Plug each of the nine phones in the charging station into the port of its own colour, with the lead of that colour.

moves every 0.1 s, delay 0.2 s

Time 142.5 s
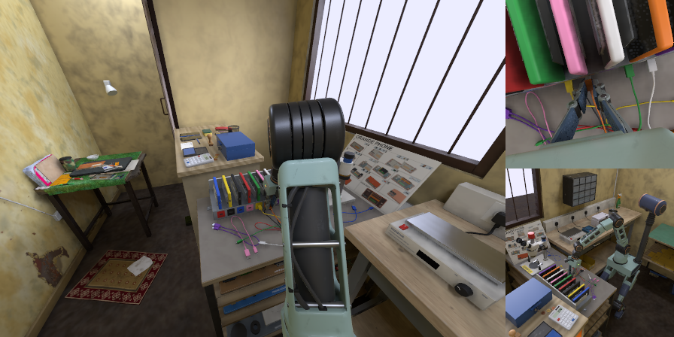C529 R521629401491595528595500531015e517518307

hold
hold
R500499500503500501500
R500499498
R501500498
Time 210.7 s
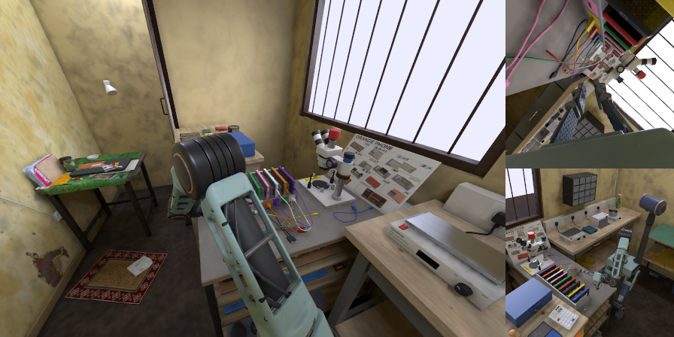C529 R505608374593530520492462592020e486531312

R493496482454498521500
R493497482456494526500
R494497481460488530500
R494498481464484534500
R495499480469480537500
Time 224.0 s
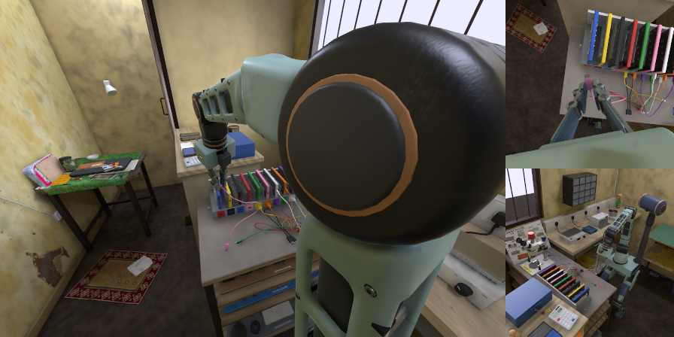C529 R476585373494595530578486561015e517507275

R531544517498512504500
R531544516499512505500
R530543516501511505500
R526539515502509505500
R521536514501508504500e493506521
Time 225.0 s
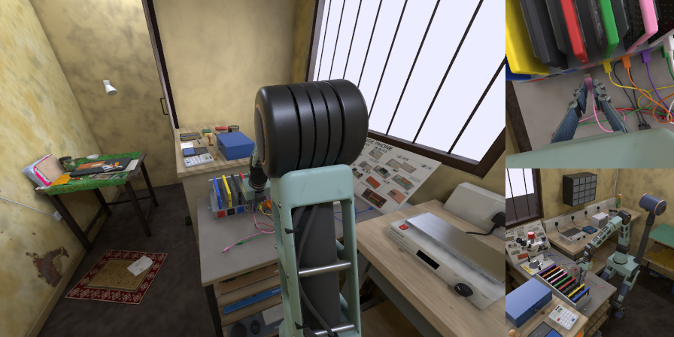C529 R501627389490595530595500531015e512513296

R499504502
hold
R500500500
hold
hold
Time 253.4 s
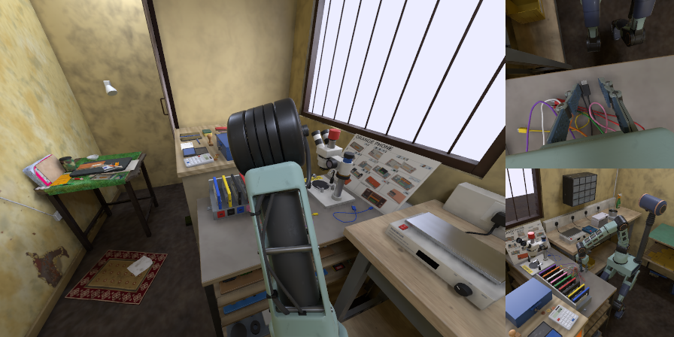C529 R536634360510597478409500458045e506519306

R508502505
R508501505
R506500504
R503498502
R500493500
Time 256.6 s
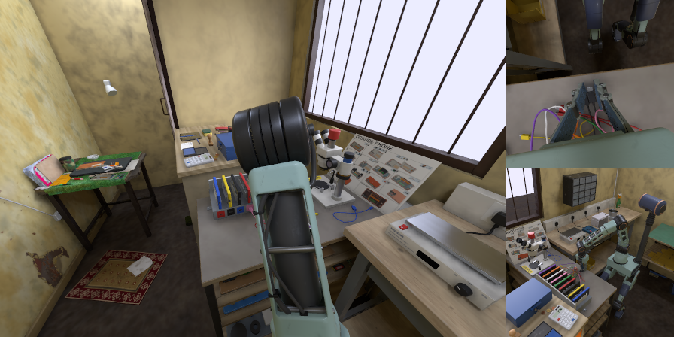C529 R538636358510597478410499457021e507519306

R495500510
R495501509
R497502506
R498502504
hold
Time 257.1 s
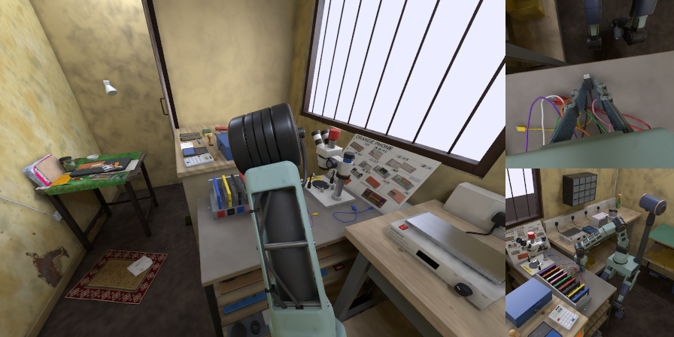C529 R536636363510597478410500457020e505521309

hold
R499502501500499500490
R499502501500499500490
R500502501500500500481
hold
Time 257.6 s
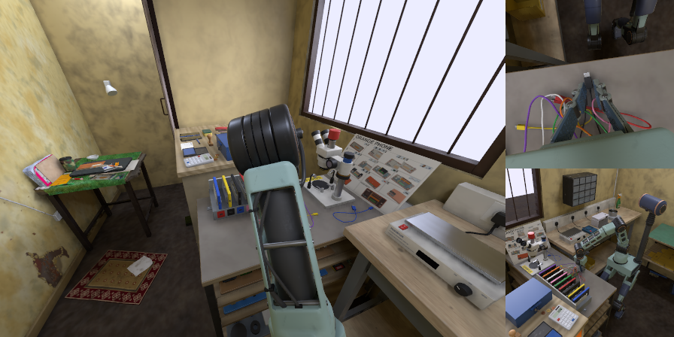C529 R536636363510597478410500457015e505521310

hold
hold
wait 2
R502500498
R504498495
R508495490
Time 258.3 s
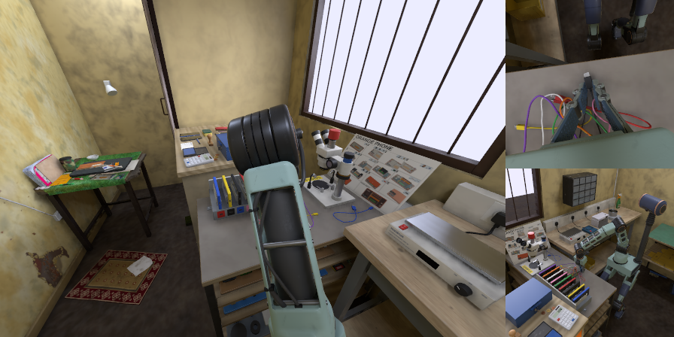C529 R536636363510597478410500457015e505521309

R510491485
R513488479
R515485476
R515481474
R514479473
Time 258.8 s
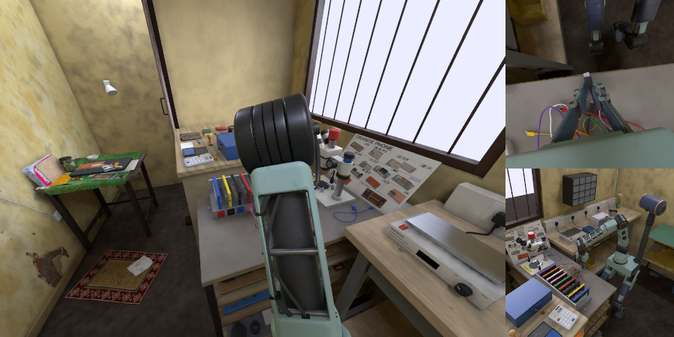C529 R542631354510597478410500457015e509515301

R512476473
R510473473
R508472475
R506473478
R504479483
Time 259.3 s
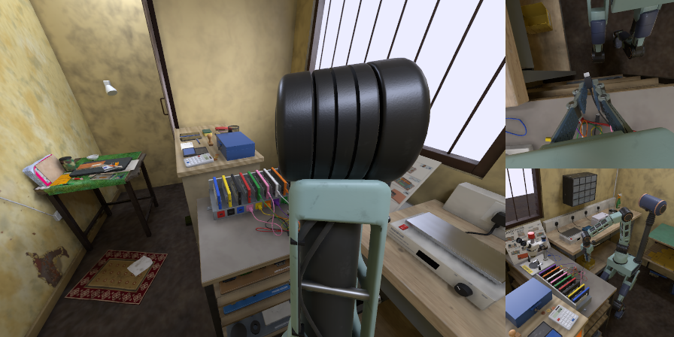C529 R548617340510597478410500457015e520508281

R502487489
R501494495
hold
hold
hold
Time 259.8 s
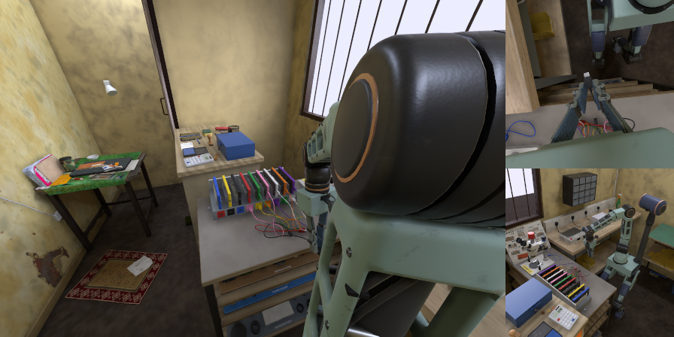C529 R549611334510597477410499457015e525507272

R500500500
hold
hold
hold
hold
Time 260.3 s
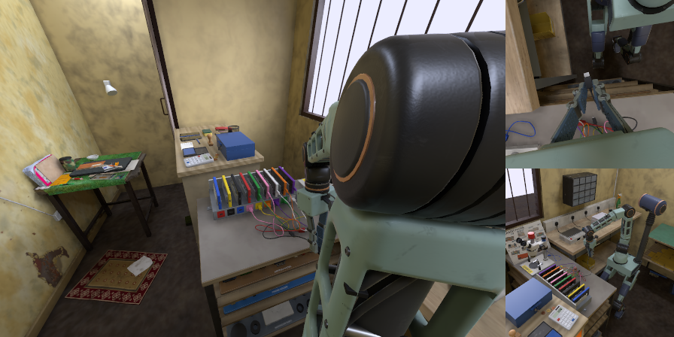C529 R550611334510597477410499457015e525507273

hold
hold
hold
hold
hold
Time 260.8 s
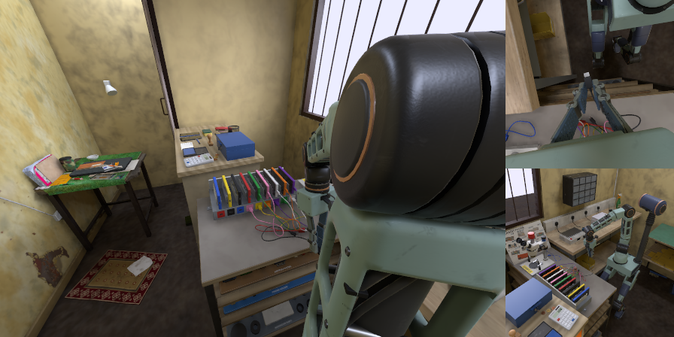C529 R549611334510597477410499457015e525507273

hold
hold
R500495498500499500500
R500489495
R499481490500498500500
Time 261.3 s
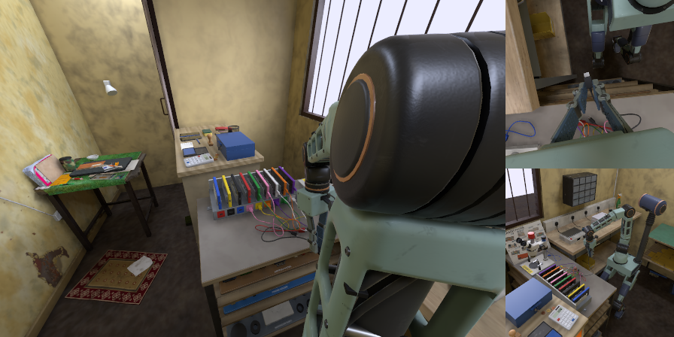C529 R550610334510597477410499457015e526507272

R499475487500496500500
R498468486500495500500
R498462486499494500500
R498458487499493500500
R498458490499492500500
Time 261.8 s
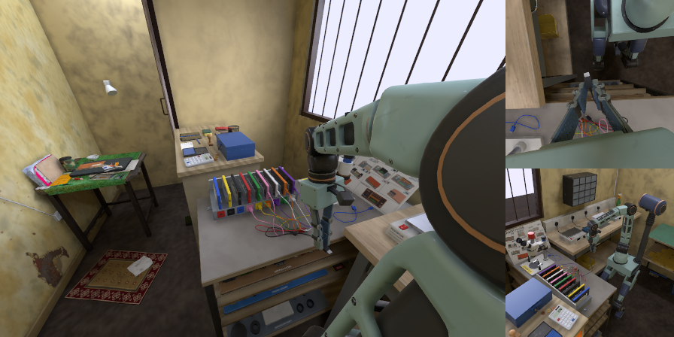C529 R549595327512597479414500450015e536507257

R497457492499492500500
R496457494499492500500
R496461495499492500500e506502497
R497467496498493500500e505501500
R498477498499495500500
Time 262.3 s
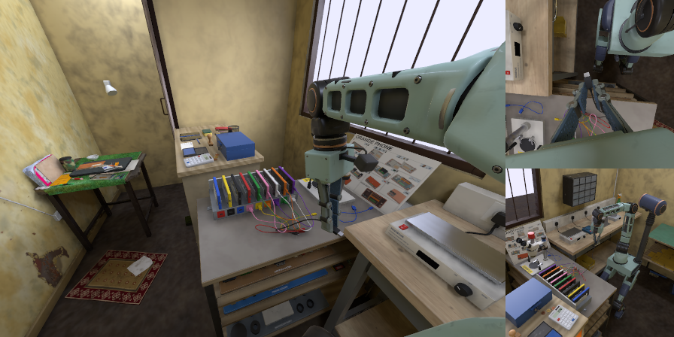C529 R548572323515597481422500437015e542509249

R499485499499497500500
R499493499
hold
hold
hold
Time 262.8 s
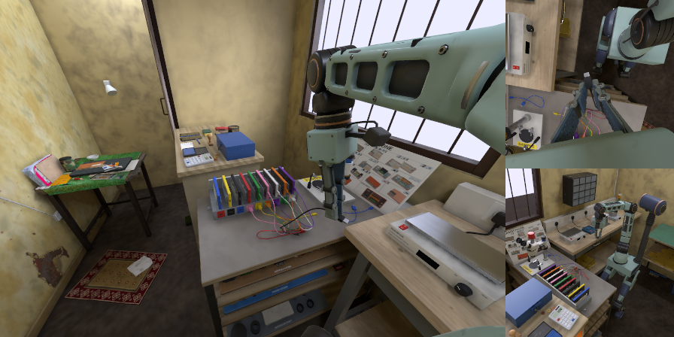C529 R547565322516597481425499433015e542509249

hold
R499495503502499500500
R497488506503498499500
R494479510506498497500
R491471515508498496500
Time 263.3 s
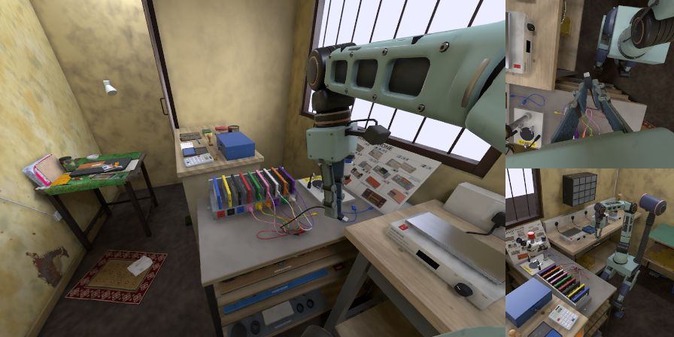C529 R546562323517597483426501432015e542509249

R489461520511497495500
R486455525513496494500
R484453526512495492500
R483455527511495491500
R485463525509495491500
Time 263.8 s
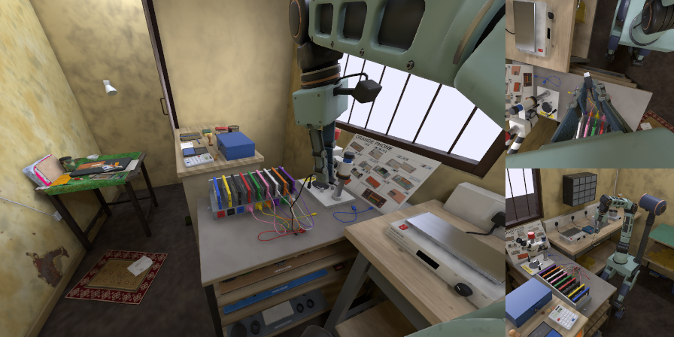C529 R540541335527596504432522430015e538508253

R487471521507495492500
R490480516504496494500
R493489511502497495500
R497495506
R499498502500499499500
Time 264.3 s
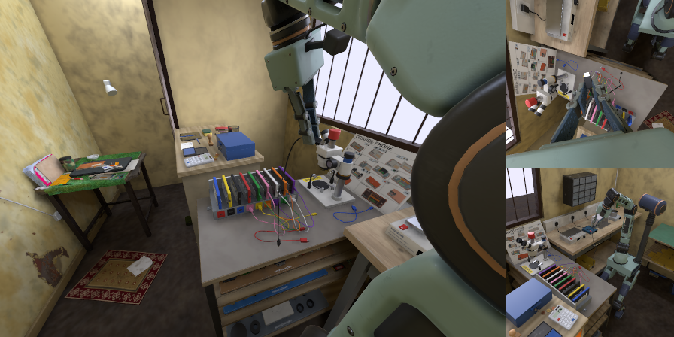C529 R534527344539591517441538428015e531507260

hold
hold
hold
hold
hold
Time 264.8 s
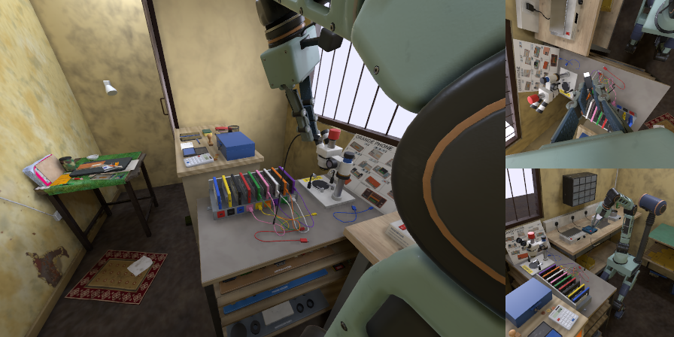C529 R534527345539590517442539428015e530507261

hold
hold
hold
hold
hold
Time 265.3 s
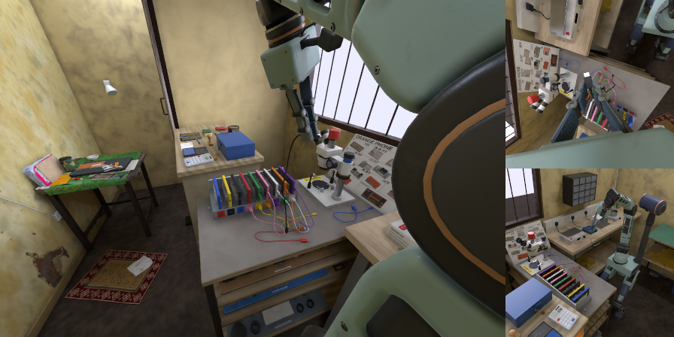C529 R534527345539590517442539428015e530507261

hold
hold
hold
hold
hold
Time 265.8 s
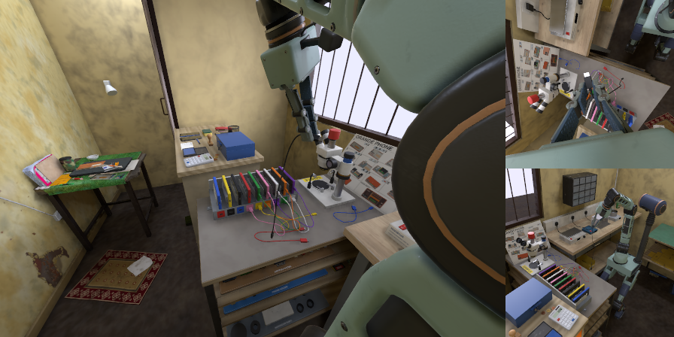C529 R534527345539590517442539428015e530507261

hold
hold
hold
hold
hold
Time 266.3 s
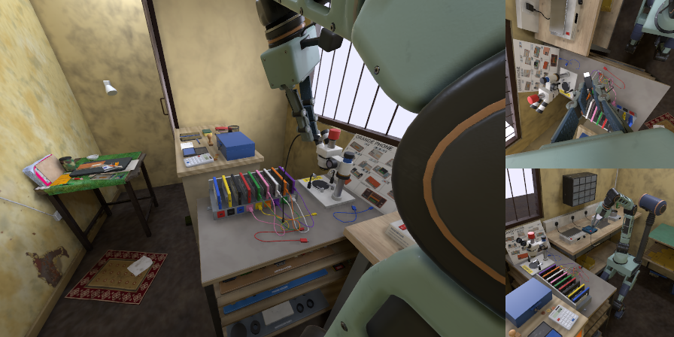C529 R534527345539590517442539428015e530507261

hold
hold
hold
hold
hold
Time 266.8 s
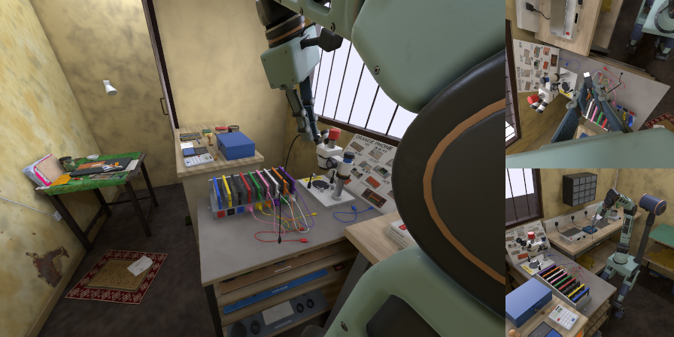C529 R534527345539590517442539428015e530507261

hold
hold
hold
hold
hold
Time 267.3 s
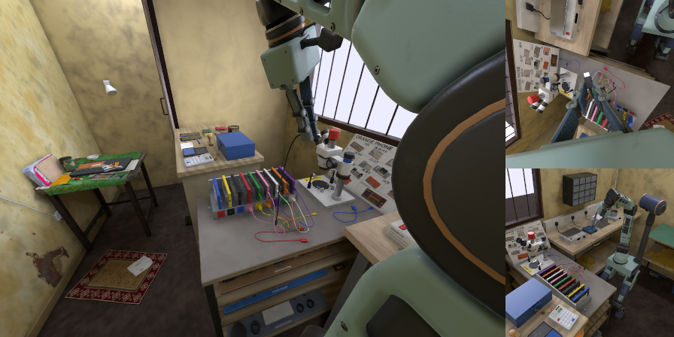C529 R534527345539590517442539428015e530507261

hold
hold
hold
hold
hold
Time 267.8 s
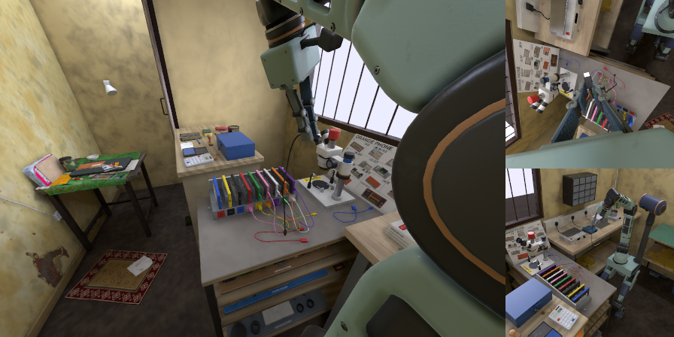C529 R534527345539590517442539428015e530507261

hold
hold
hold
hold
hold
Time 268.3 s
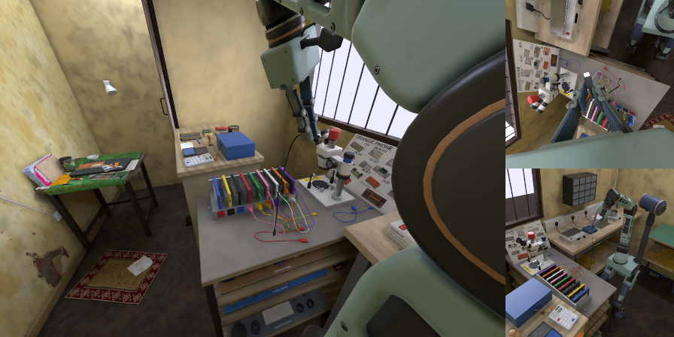C529 R534527345539590517442539428015e530507261

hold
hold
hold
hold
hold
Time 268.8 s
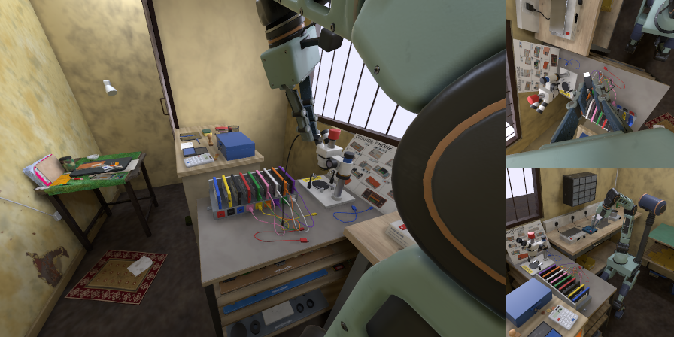C529 R534527345539590517442539428015e530507261

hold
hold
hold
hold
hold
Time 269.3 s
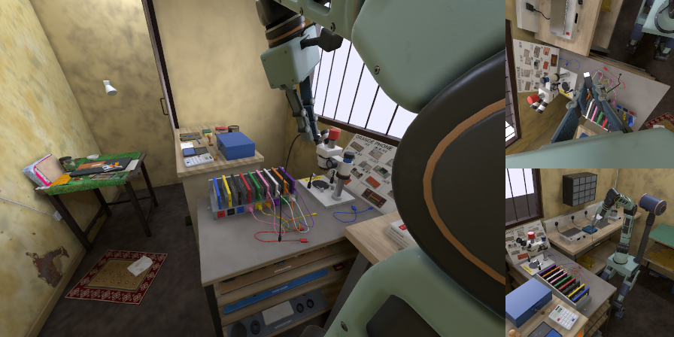C529 R534527345539590517442539428015e530507261

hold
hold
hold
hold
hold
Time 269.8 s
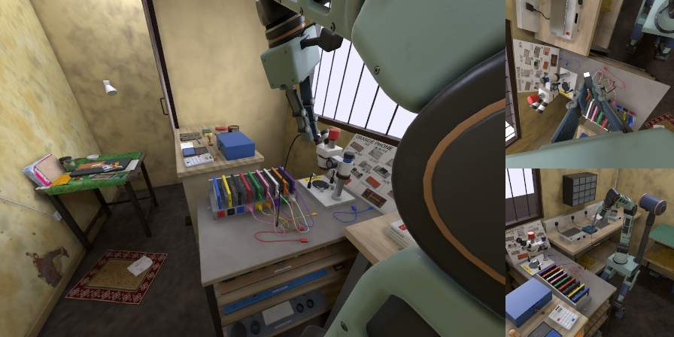C529 R534527345539590517442539428015e530507261

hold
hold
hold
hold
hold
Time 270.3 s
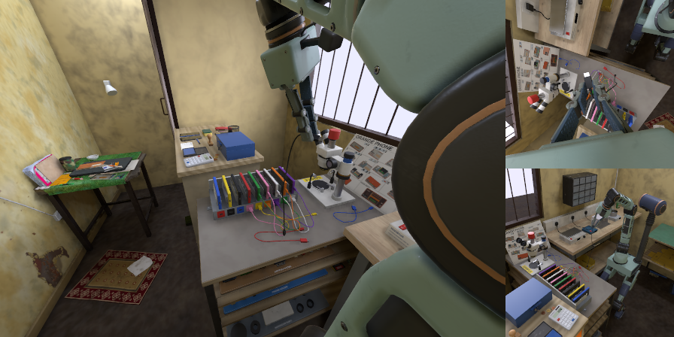C529 R534527345539590517442539428015e530507261

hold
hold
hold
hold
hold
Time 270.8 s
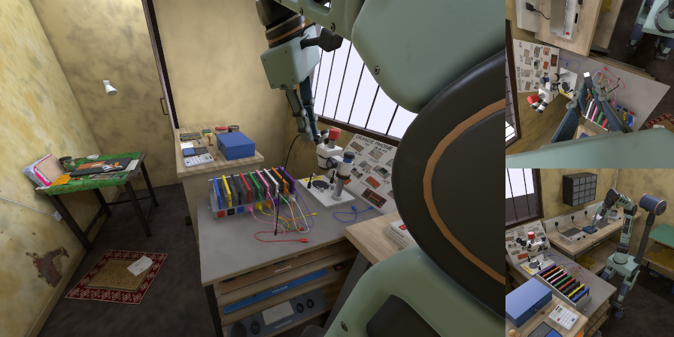C529 R534527345539590517442539428015e530507261

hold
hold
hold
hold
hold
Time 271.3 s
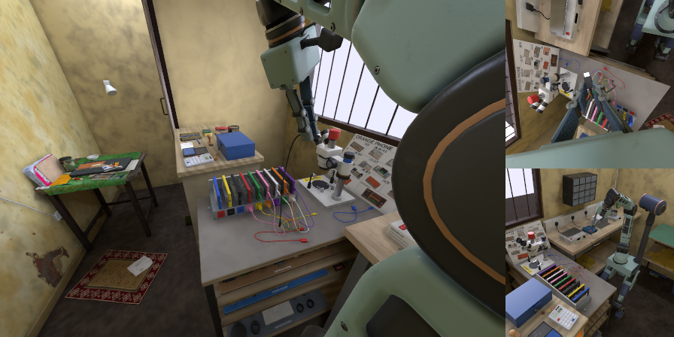C529 R534527345539590517442539428015e530507261

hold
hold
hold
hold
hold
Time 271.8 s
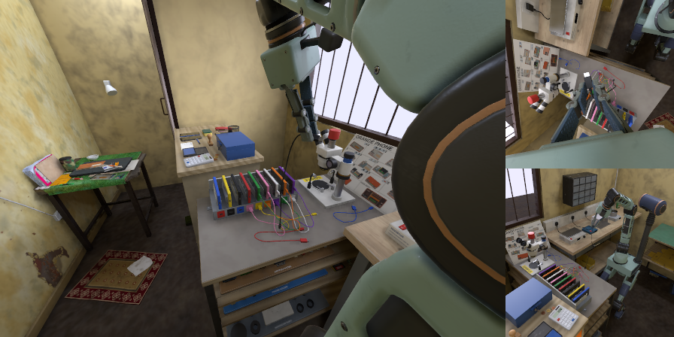C529 R534527345539590517442539428015e530507261

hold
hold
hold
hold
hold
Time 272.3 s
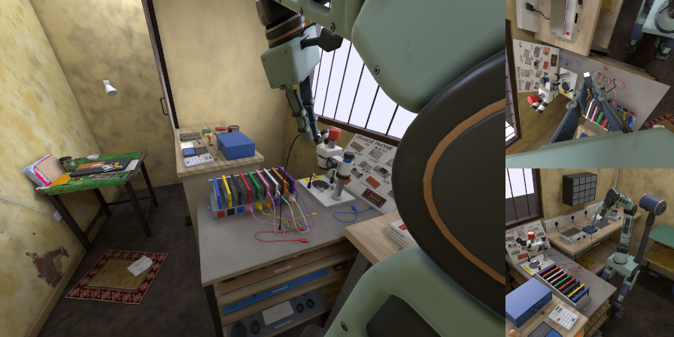C529 R534527345539590517442539428015e530507261

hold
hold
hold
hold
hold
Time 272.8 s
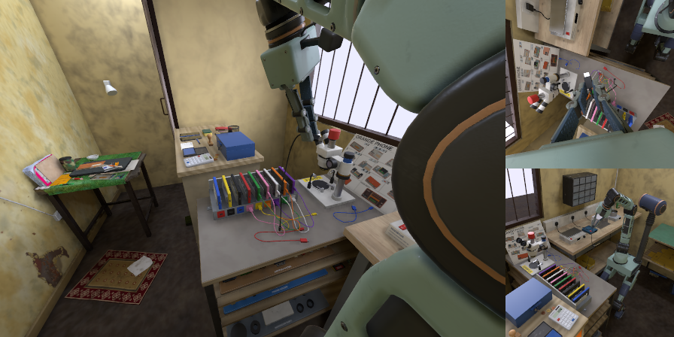C529 R534527345539590517442539428015e530507261

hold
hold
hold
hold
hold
R496500500500498500500
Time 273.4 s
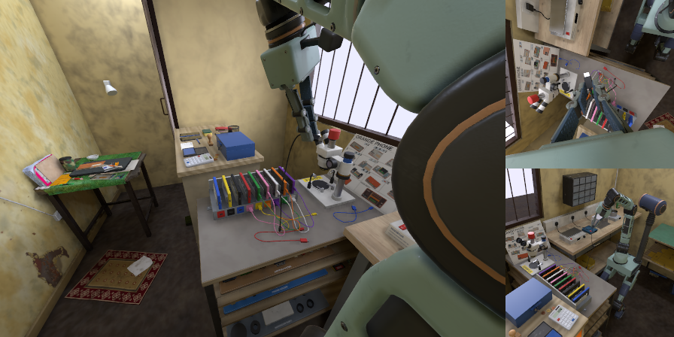C529 R534527345539590517442539428015e530507261

R491500499499497500500
R485500499498494500500
R479501499497491501500
R472501499496488501500
R466501499496486501500
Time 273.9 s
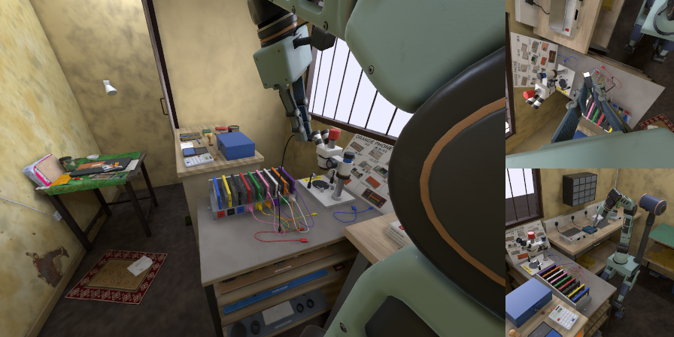C529 R528527345537591518449536422015e529506262

R462502499495484501500
R462503499495483502500
R461504499495482502500
R462506500495481501500
R462509501495479500500
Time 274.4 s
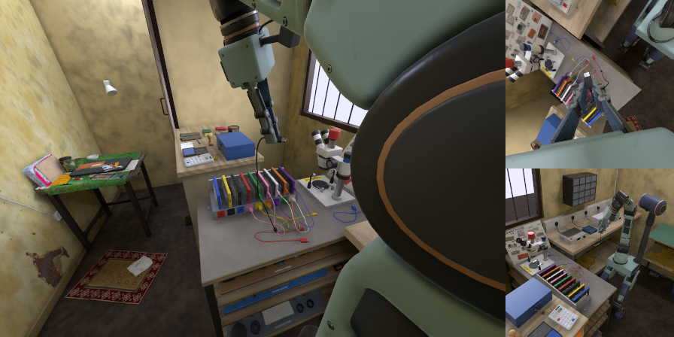C529 R508528344530593520474528408015e525506265

R463513501493477499500
R467519502491475498500
R472526504489473497500
R481534506486472495500
R491540506484472494500
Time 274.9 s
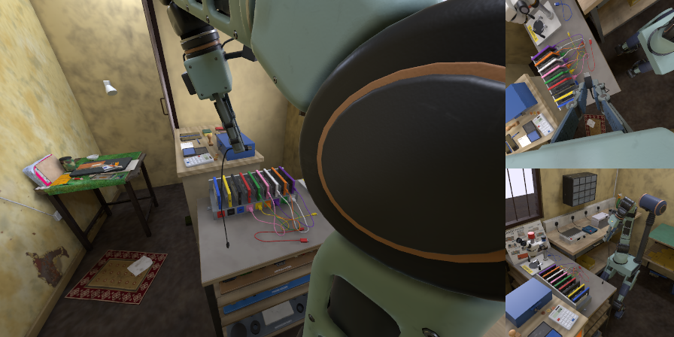C529 R489537345524595518519514403015e520507269

R502547507482472493500
R512550508481474493500
R519554510482474494500
R521555512483474496500
R520554515486474499500
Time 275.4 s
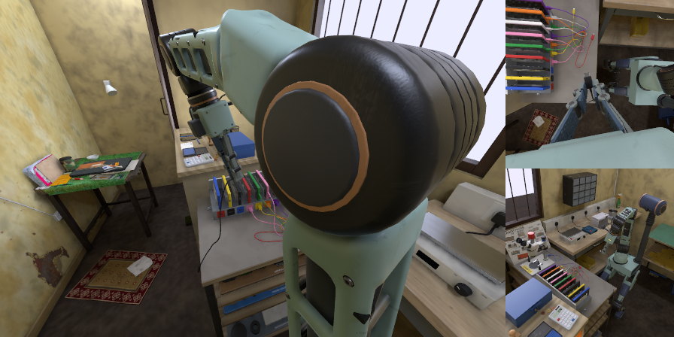C529 R491562350531595500563479425015e514508276

R517554519490474502500e493503509
R511554522494472505500
R503552525497471508500
R495551527501471510500
R487549528504471512500
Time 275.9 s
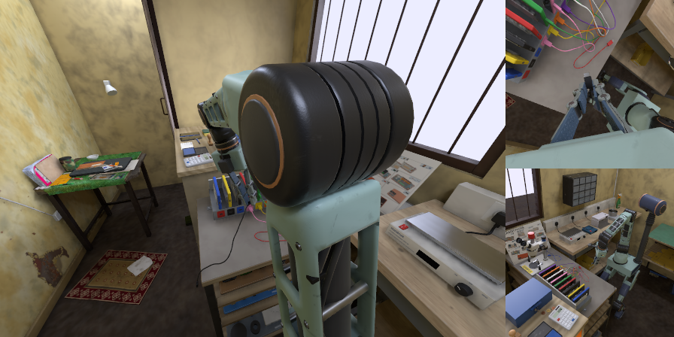C529 R498591360528596497591473470015e511509282

R479544527508472512500
R473543527510473513500
R471538524510477512500
R474534522509482511500
R478529518508487508500
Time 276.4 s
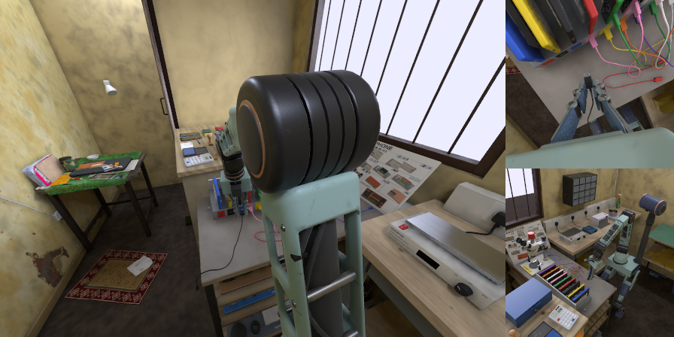C529 R488616374504598517598494516015e509511287

R483524515506491506500
R489517511504495503500
R495512507502498501500
R497507503501499501500
R498504501
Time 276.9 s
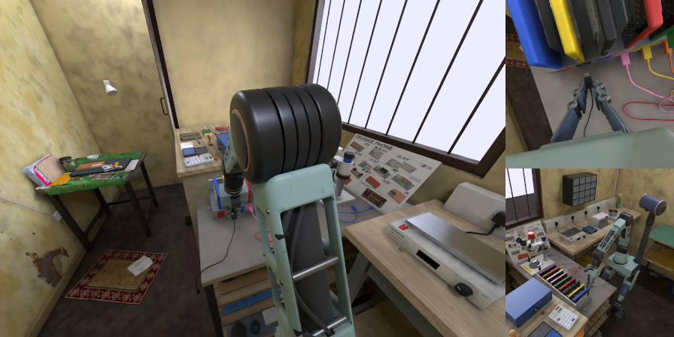C529 R480628382492596525595500531015e507513294

R499502501
hold
hold
hold
hold
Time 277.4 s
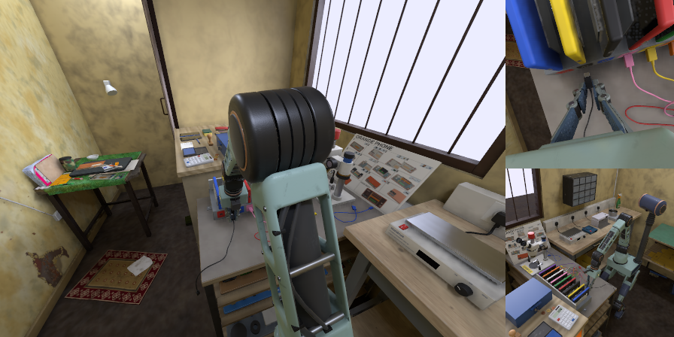C529 R480630382491596525595500531015e506514295

hold
hold
hold
R500500501
R500500503
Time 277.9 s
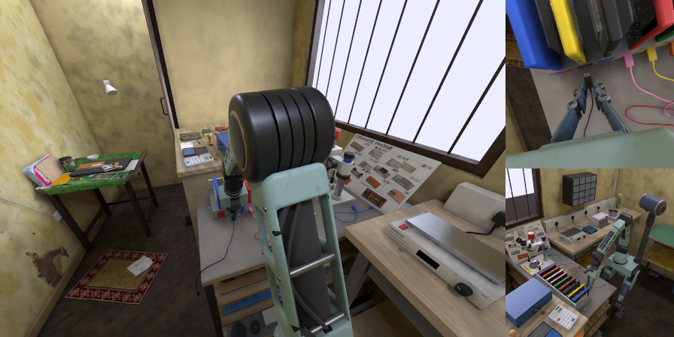C529 R480629382491596525595500531015e506514295

R499500505
R499500505
R499500505
R499500506
R498500505
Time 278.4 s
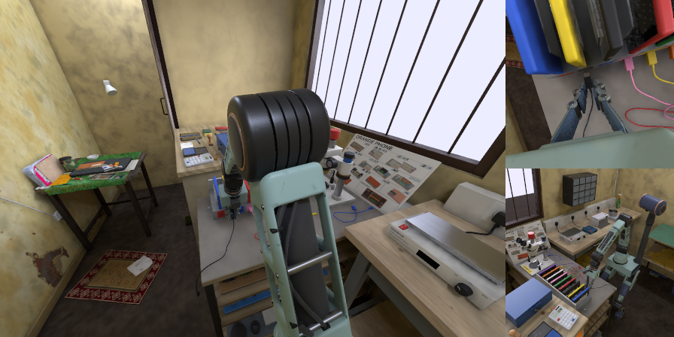C529 R479629384491596525595500531015e506514296

R498500505
R498499505
R498500506
R498500508
R497500509
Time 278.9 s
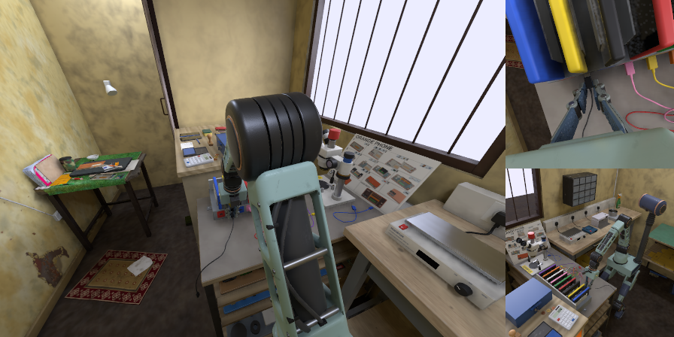C529 R479629386492597524595500531015e505515299

R497500510
R496500512
R496500513
R496500512
hold
